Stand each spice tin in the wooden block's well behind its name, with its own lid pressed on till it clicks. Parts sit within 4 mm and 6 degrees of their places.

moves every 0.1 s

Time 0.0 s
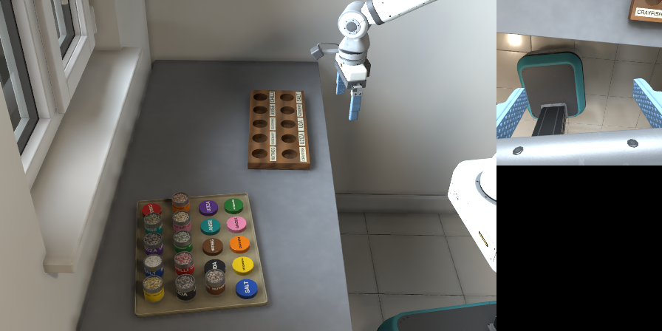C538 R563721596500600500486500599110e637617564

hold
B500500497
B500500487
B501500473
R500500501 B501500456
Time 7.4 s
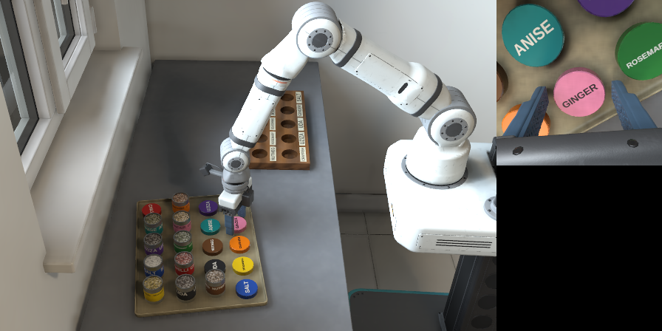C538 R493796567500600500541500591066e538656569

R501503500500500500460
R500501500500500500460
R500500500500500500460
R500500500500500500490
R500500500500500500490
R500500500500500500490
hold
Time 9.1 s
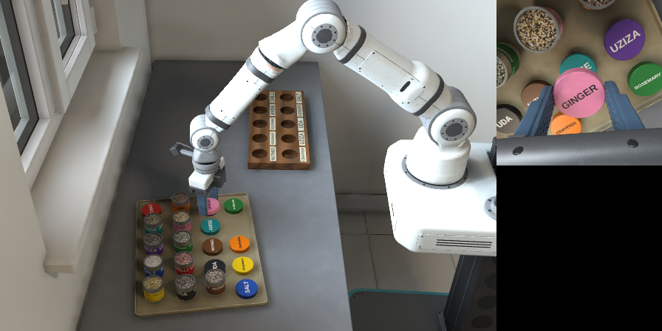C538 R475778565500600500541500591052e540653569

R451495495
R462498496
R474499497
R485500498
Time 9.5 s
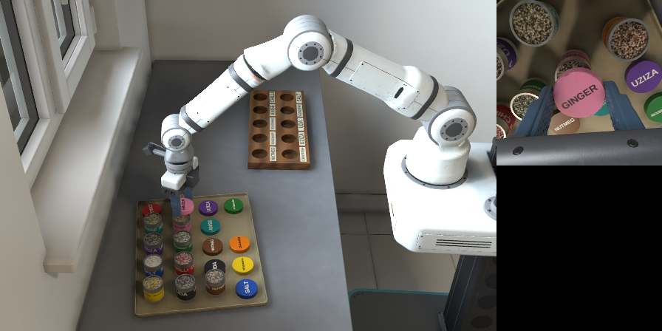C538 R459777563500600500541500591052e533663568

R493500500
R497500500
hold
hold
hold
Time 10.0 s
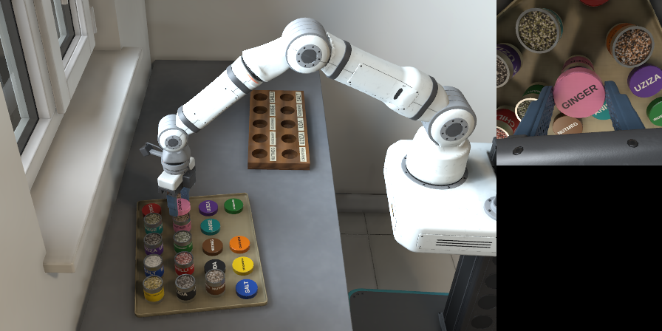C538 R457777563500600500541500591052e532664568

R501507499
R502515498
R502517499
R500513500
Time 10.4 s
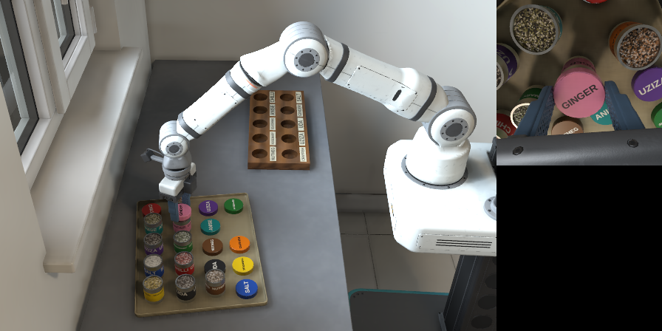C538 R457782562500600500541500591052e531667568

R500510500
R500508500
R500507500
R501507500
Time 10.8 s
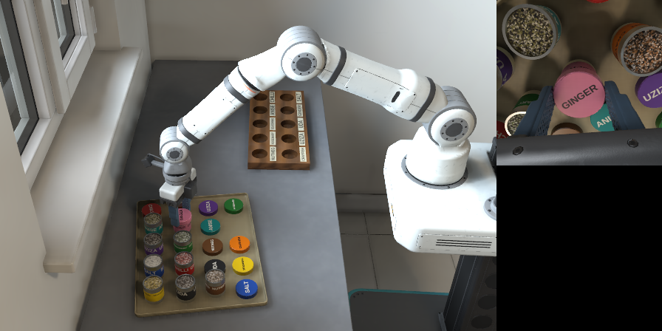C538 R457785562500600500541500591052e530669568

R501507500
R500509500
hold
hold
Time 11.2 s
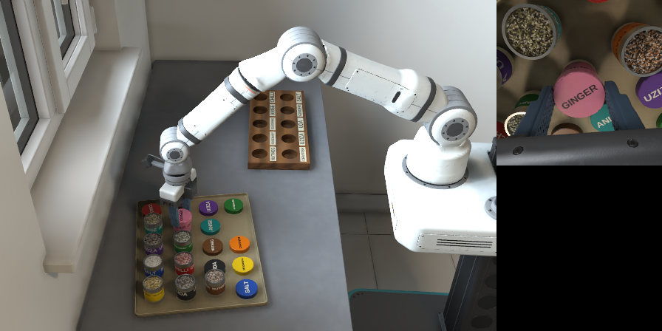C538 R457785562500600500541500591052e530669568

R500495500
R501482501
R503464506
R507455513500501500500
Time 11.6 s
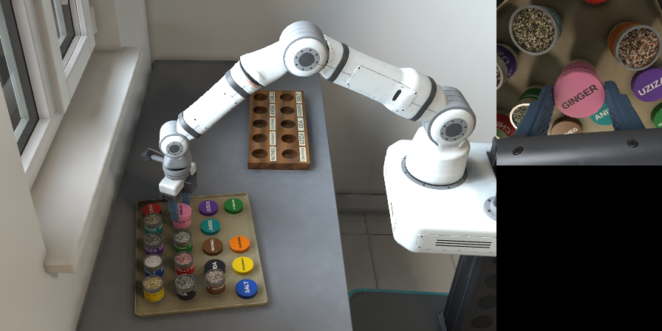C538 R458779563500600500541500591052e532664568

R514463524
R520477535500502499500
R525489544
R527495549500502500500
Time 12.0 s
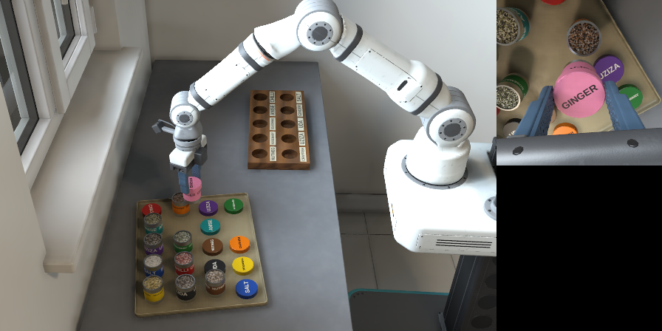C538 R464768574500600500543500590052e539653576

R529499551
R529499552500502500500
R529500552
R528500551
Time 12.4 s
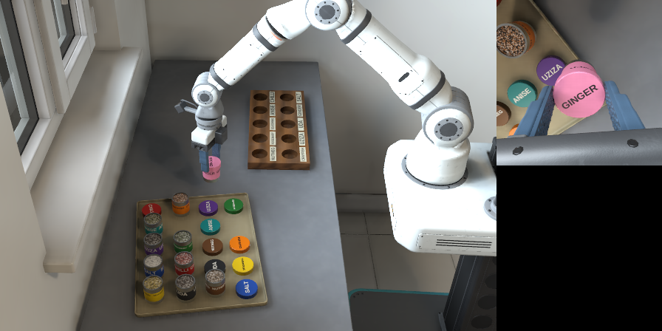C538 R477767598499600499545501589052e546647587

R528499551501501500500
R529499551501502499500
R529499551500502499500
R529500551500502500500
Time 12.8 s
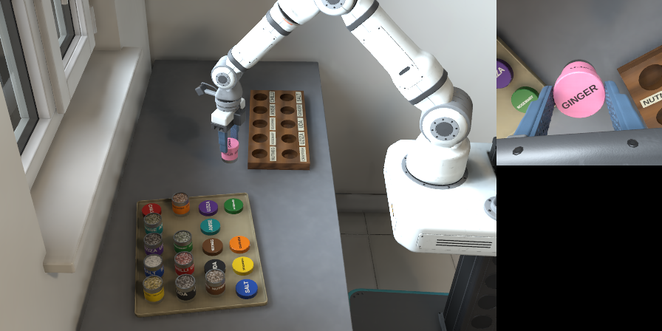C538 R489767620500600500547500588052e552644598

R529500551500502500500
R529500551
R528499551501502500500
R528499552501502500500
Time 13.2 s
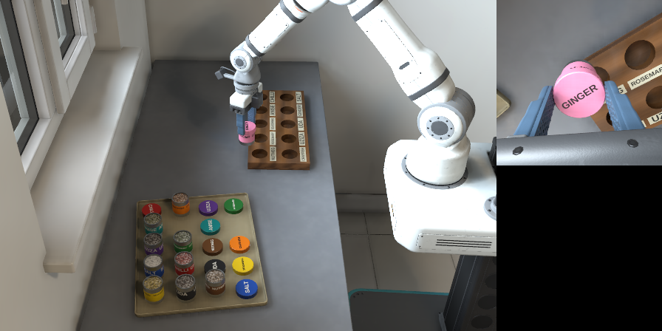C538 R501768641500600500549501587052e558643609

R528499552
R528500552500502499500
R528500551
R529500551500502500500
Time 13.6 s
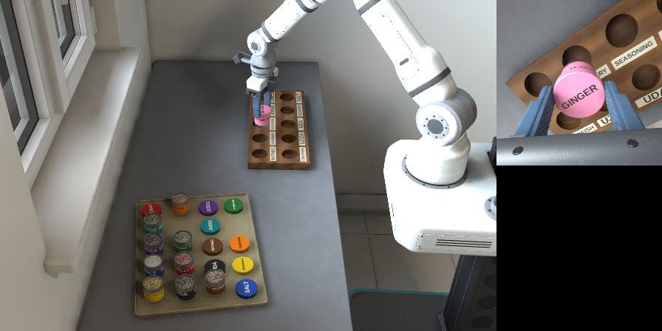C538 R513767663500600500551500586052e564644621

R529500551
R528500551501502500500
R528501550
R527502549501502500500
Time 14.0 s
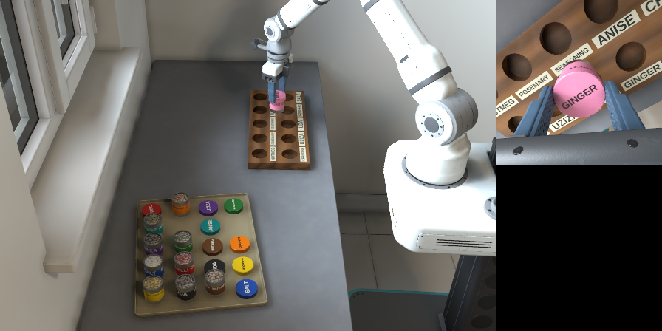C538 R525768685500600500553500585052e571648632

R523503541
R518504531500501500500
R511504520
R506504511
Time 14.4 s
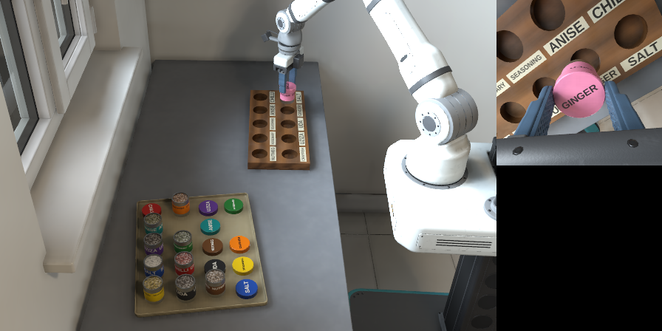C538 R532769698499600500554500584052e574652639

R502502505
hold
hold
hold
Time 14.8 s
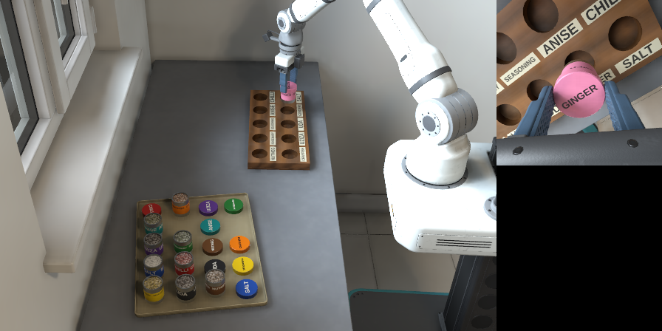C538 R533770700500600500554500584052e575653640

R500508500
R500516501
R500520501
R500517501
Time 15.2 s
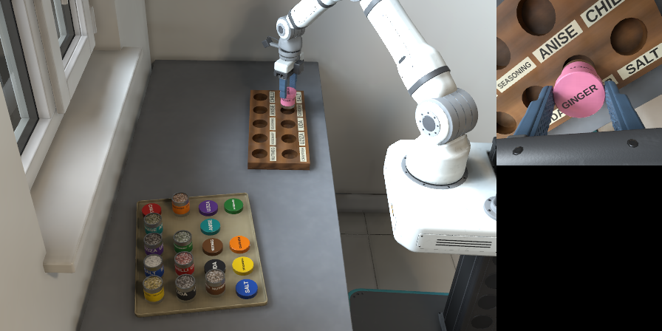C538 R533776700500600500554500584052e573656642

R500514500
R500511500
R500511500
R500512500
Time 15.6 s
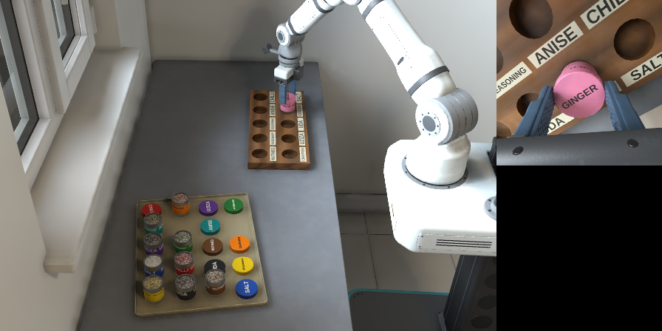C538 R533781700500600500554500584052e572660644

R500511500
R500508500
R501504499
hold
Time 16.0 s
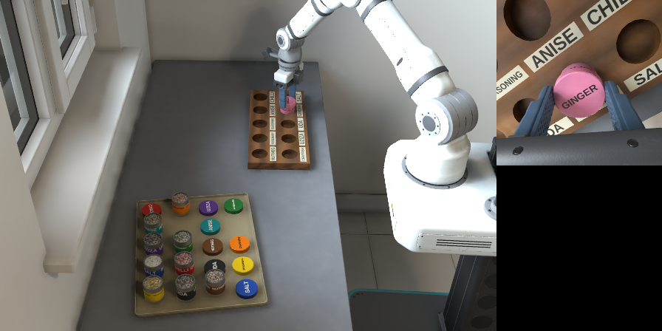C538 R533784700499600500554500584052e571662645

hold
R500500500500500499514
hold
hold
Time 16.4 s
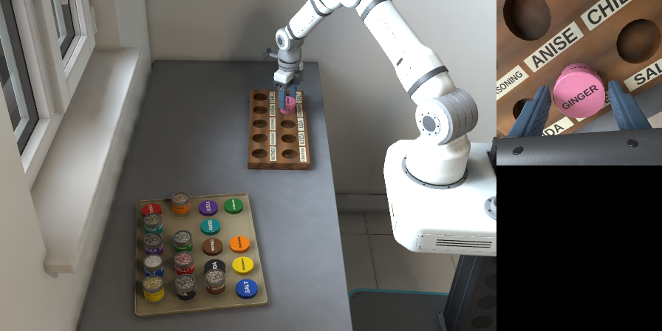C538 R533784700500600500554500584060e571662645

hold
hold
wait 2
R500487499
R498476496
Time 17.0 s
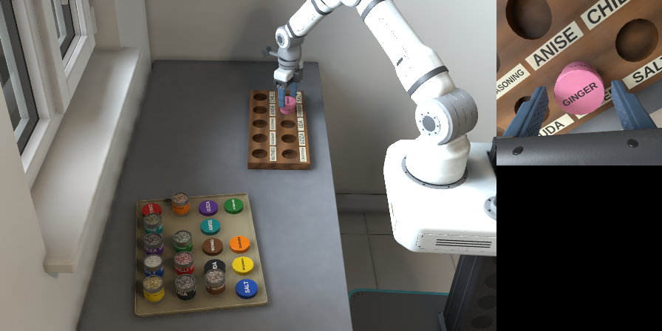C538 R533781700500600500554500584066e572661644

R493473486
R487479474500501500500
R480488461
R475495452
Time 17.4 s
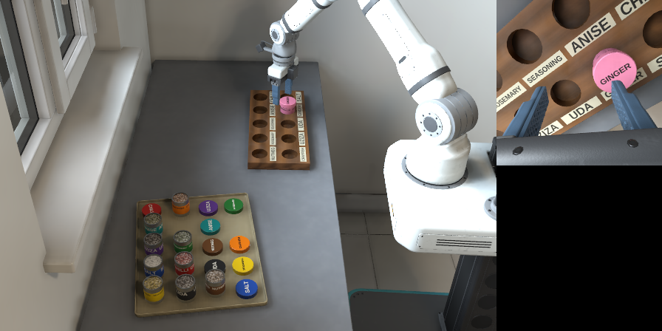C538 R528774690500600501555499583066e570652636

R473500447
R473500447499501500500
R474500448
R474499448
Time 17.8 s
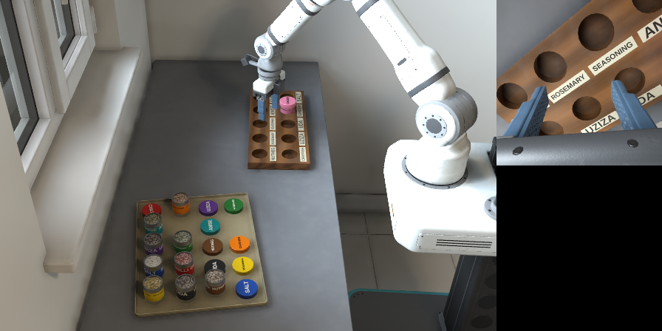C538 R515774666500600500556500583066e564648625

R474500447
R473500448500501501500
R473500448
R474499448
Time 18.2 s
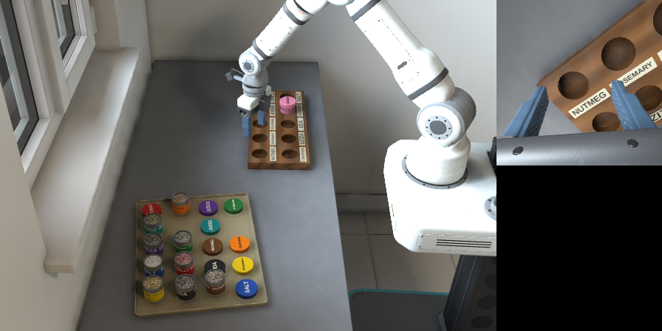C538 R504774643500600501557500582066e557646613

R474500447
R473500448500501500500
R473500448
R473500448
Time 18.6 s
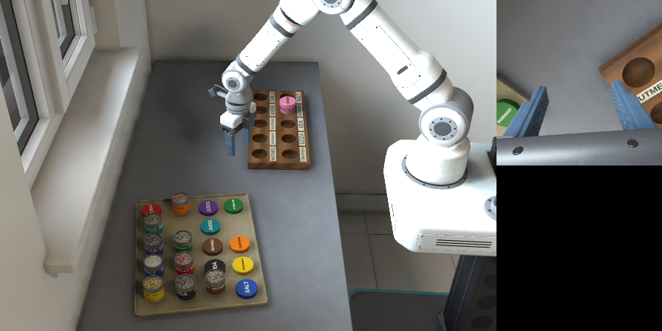C538 R494774624500600501557499582066e551646601

R474500448
R474502448499501500500
R474505448
R474510449
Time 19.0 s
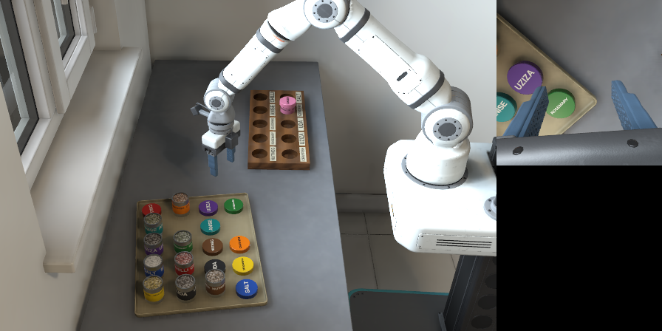C538 R483775602500600500558499581066e545648589

R476518453
R479525458500501501500
R485528471
R492526483
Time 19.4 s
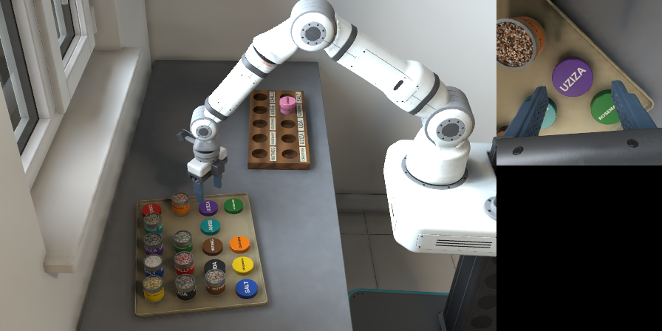C538 R474786584500600501559499581066e537657580

R497520494
R499512498
R500505500
R500502500
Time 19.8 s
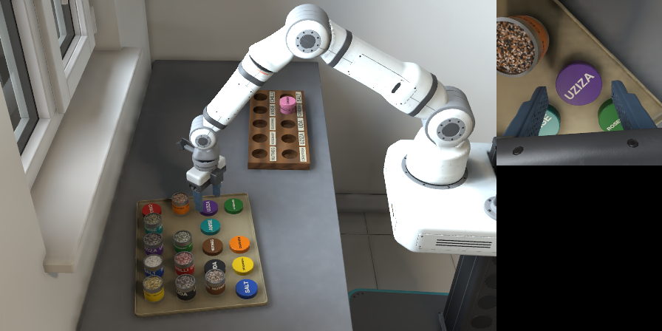C538 R473791583500600500559500581066e534661579

hold
hold
R500507501
R500513501
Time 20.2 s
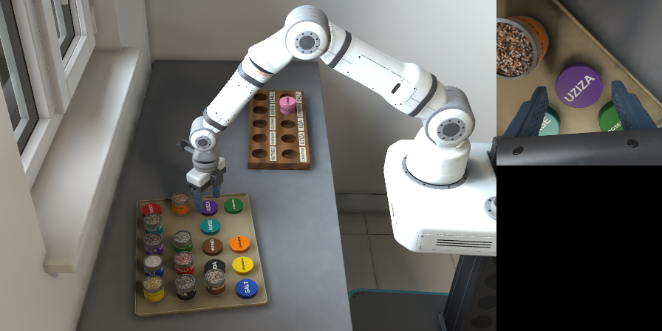C538 R473793583500600500559500581066e533662579

R500514501
R500509500500500500460
R500505500500500500460
R500503500500500500460
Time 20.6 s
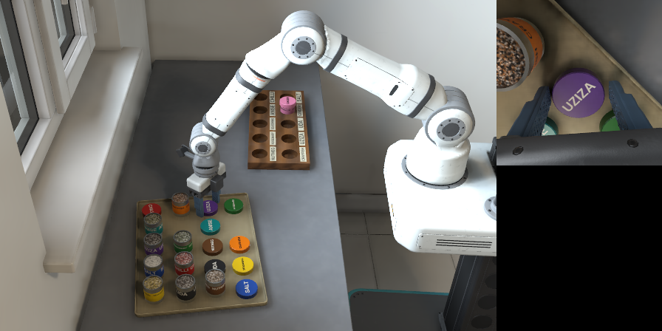C538 R473796583500600500559500581061e532665580

R500501500500500500460
R500500500500500500460
R500500500500500500490
R500500500500500500490
R500500500500500500490
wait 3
R499487499
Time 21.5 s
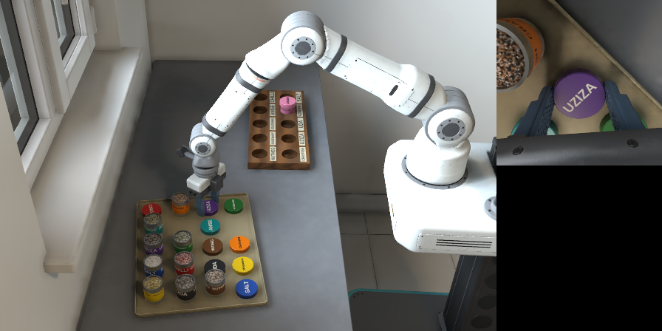C538 R473796583500600500559500581052e532666580

R497474497
R492460490
R487456482
R477462471
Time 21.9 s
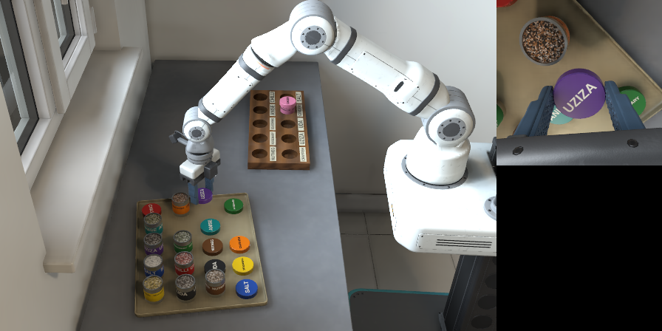C538 R469780578500600500559500581052e536658577

R471474462
R466487456
R464496454
R464501453
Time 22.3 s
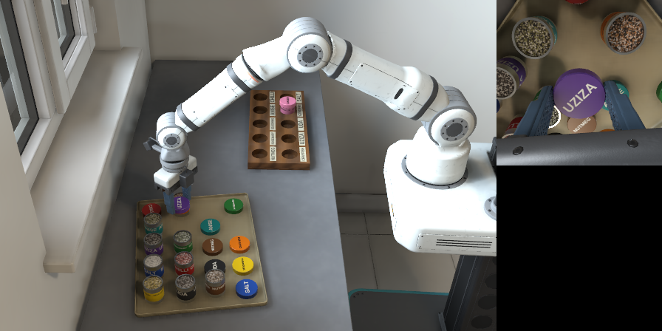C538 R455775560501600500559499581052e533664568

R465502455
R469503460
R475503468
R483504478
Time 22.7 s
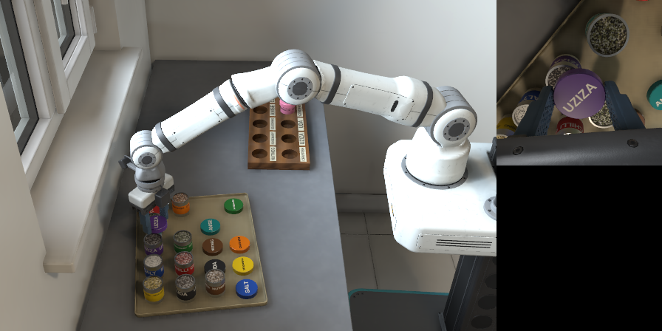C538 R443776544501600500559499581052e527678559

R490504486
R495502494
hold
R500499500
hold
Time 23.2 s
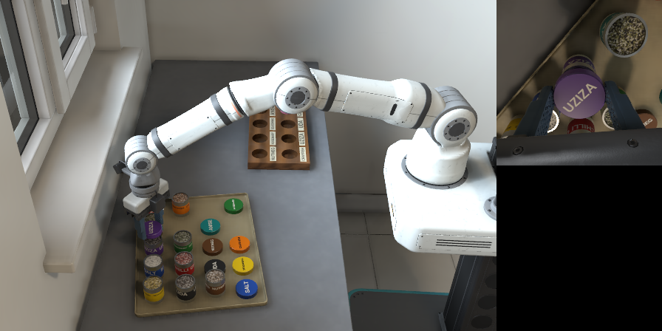C538 R441777542500600500559500581052e525683557

R500501500
R500508500
R501514500
R501516499
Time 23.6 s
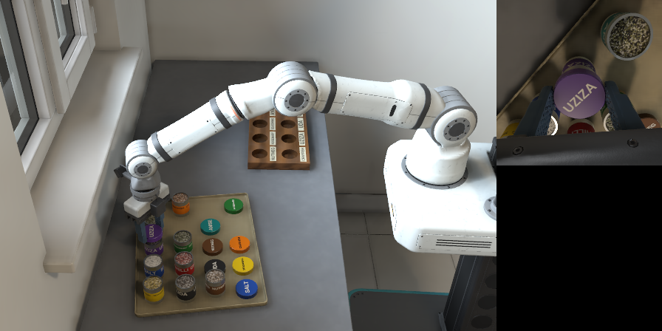C538 R441781542500600500559500581052e525685557

R501513499
R500510500
R500508500
R500508500
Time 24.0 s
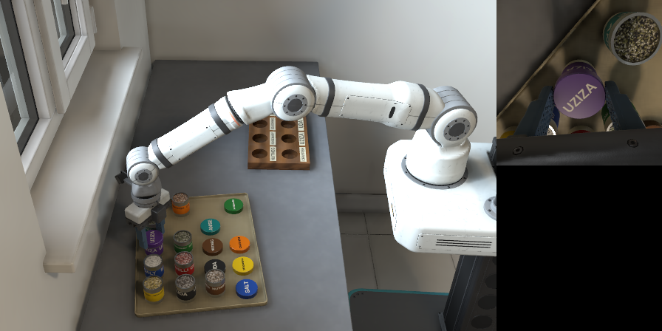C538 R441785542500600500559500581052e524688557

R501507500
R501508500
R501509500
R501509500
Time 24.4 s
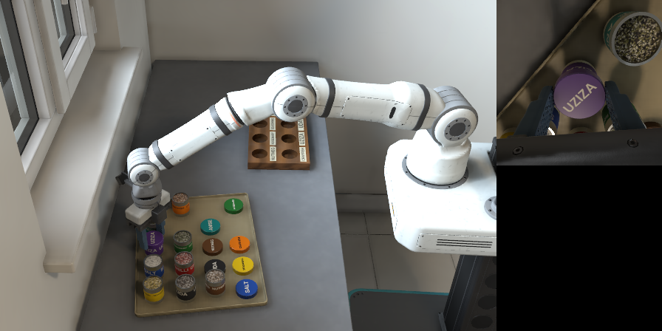C538 R441785542500600500559500581052e524688557

hold
hold
R501496501
R502482503
R507463510500501500500
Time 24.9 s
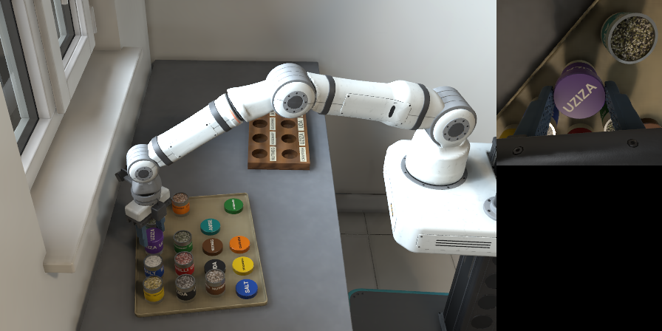C538 R441781542500600500559500581052e525686557

R514451517
R522456528500501500500
R528469537500501500500
R533483544500502499500
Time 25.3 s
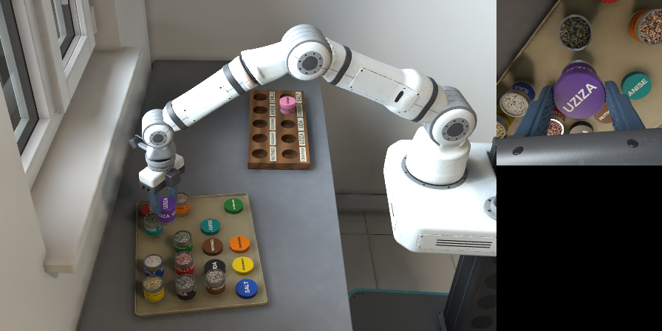C538 R451766555499600500560501580052e532666563

R536491546500502499500
R536497547
R536499547500501500500
R536499547500502500500
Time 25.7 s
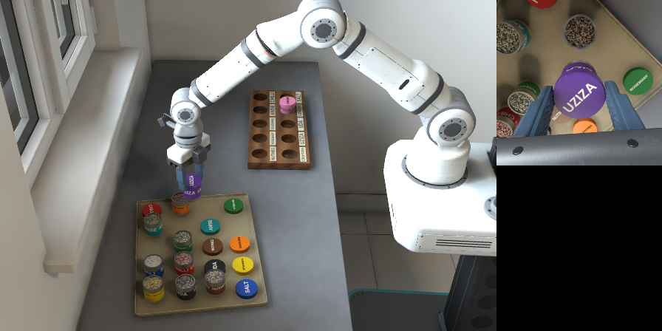C538 R466765575499600500562501578052e540652573

R536499546
R536499546501502499500
R537500546
R536500547500502499500
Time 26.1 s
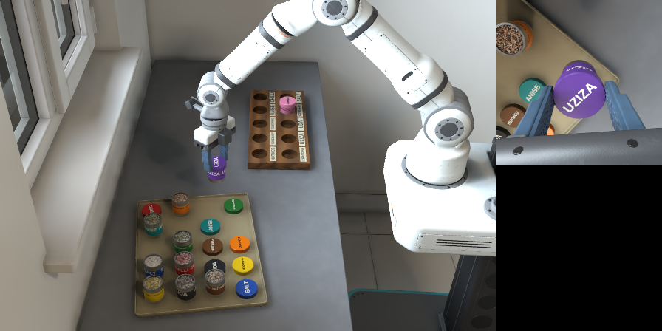C538 R479765592500600500564500577052e548644583

R536499547
R536499547500502500500
R536499546
R535499546
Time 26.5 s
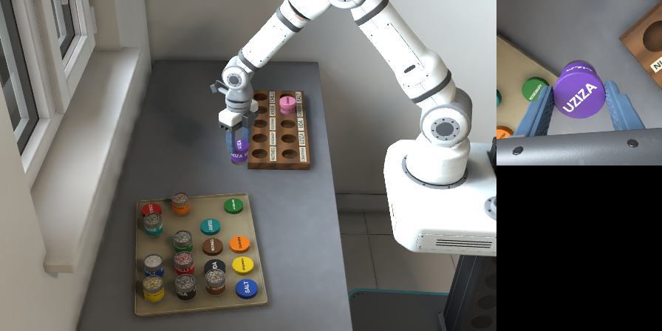C538 R494764611499600500566501575052e556638593

R536500546500501499500
R536500546500502499500
R536500547501502500500
R535500547501502500500
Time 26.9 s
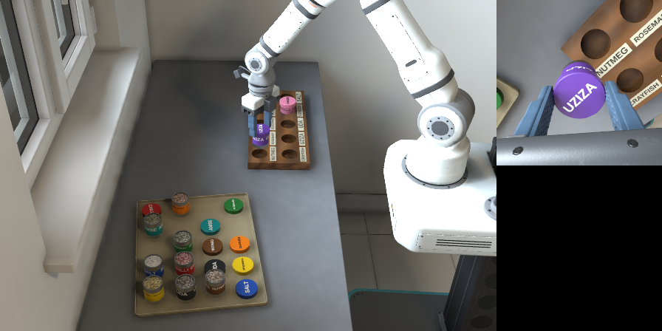C538 R511765633499600500567501574052e564636603

R535501547
R535504546500502499500
R535507545
R531513540500502500500
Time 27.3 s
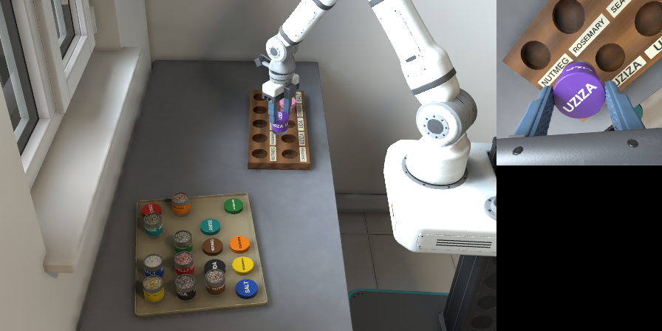C538 R526767652500600499569501572052e570636614

R525517533
R515517521501501500500
R508514510
R503509503501501500500
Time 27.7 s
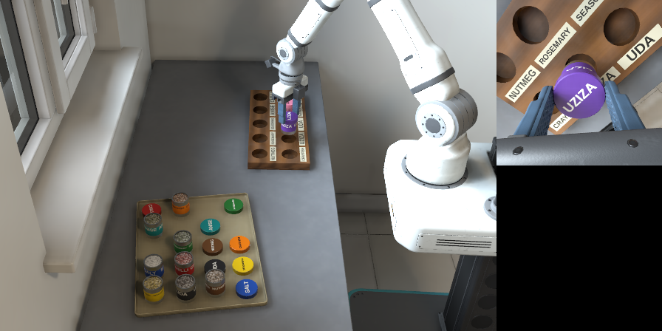C538 R532773660500600500570500571052e571640621

R501505501
hold
hold
hold
R501506500
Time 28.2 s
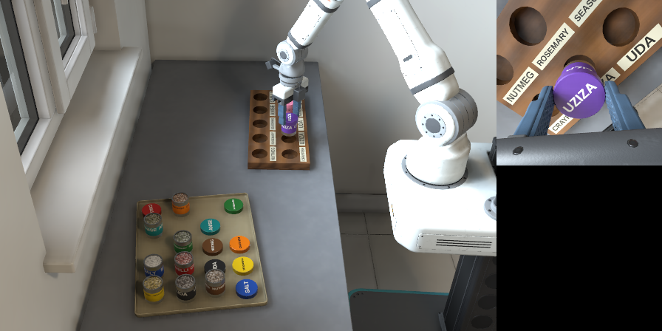C538 R532775660500600500571500571052e571640622

R501512500
R501514500
R500512500
R500512500
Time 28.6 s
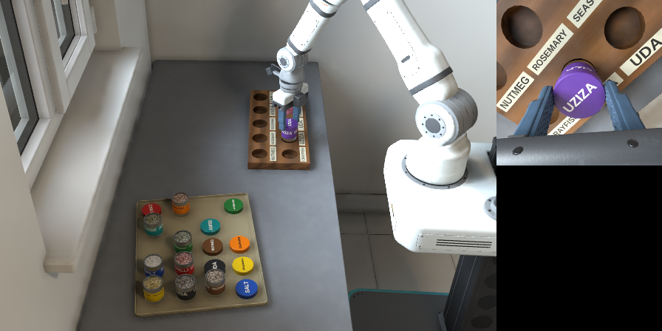C538 R532780660500600500571500571052e569643624

R500512500
R500511500
R500508500
hold
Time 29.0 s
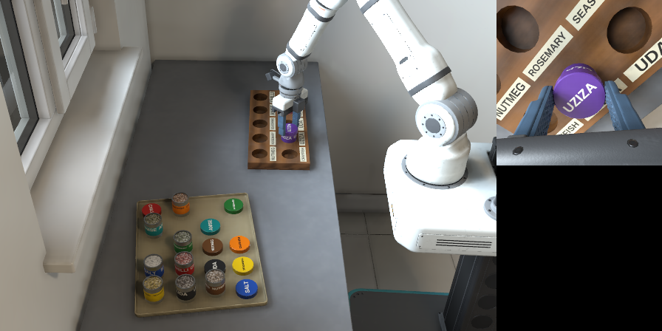C538 R532784660500600500571500571052e567646626

hold
hold
R501500500500500500514
R500500500
R500499500
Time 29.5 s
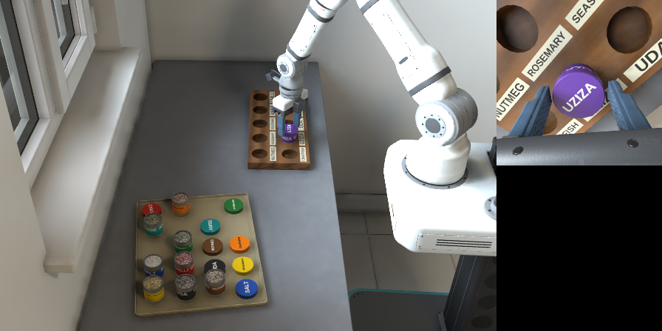C538 R532785660500600500571500571064e567646627

hold
hold
hold
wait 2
R500488499
